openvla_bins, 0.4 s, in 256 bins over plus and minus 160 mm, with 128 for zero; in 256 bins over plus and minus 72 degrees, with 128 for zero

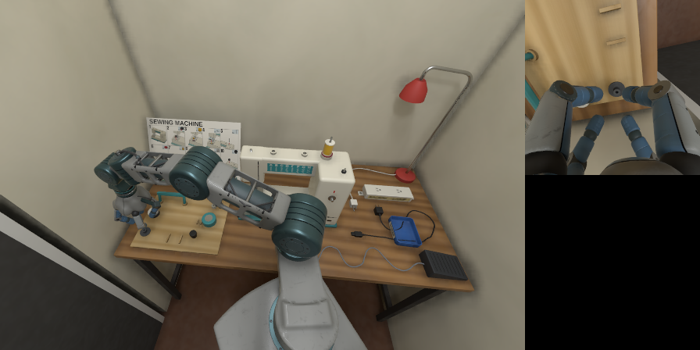R -442 155 813, -11 66 74, -88 28 -38, 45, tips 0 -32 158, 32 0 158, 0 32 158, -32 0 158. Base. Head -26 47. Camera 1532, 0 -68 -74

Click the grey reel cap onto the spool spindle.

113 154 152 126 133 120 72 128 128 128 128 128 128 128 128 128 128 128 128 128 128 128 128 128
